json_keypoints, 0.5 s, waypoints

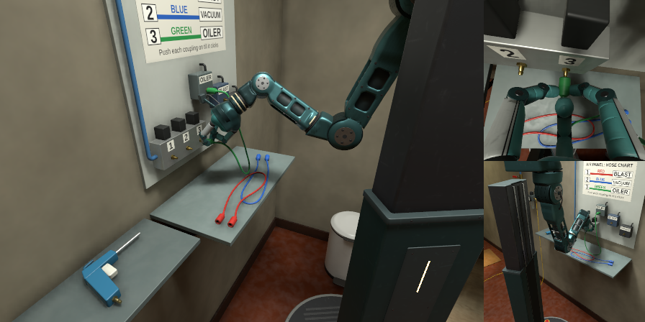R 230 481 163, 33 44 -84, 63 -76 -16, 20, tips 0 -17 146, 14 8 150, 18 -11 99. Base. Camera -584 418 502, 89 -3 -45, -5 -100 -2
{"arm": {"points": [190.6, 427.3, 263.2, 217.0, 495.7, 166.1, 242.3, 465.3, 159.9], "thumb": [0.0, -17.2, 146.0], "index": [14.3, 8.2, 149.7], "middle": [18.4, -10.6, 99.2]}, "base": [0.0, 0.0, 0.000]}

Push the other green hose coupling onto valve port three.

{"arm": {"points": [204.1, 446.3, 262.3, 234.9, 509.3, 164.1, 250.8, 490.4, 160.2], "thumb": [0.0, -9.3, 142.0], "index": [-3.7, -2.3, 137.9], "middle": [18.5, -10.3, 99.2]}}
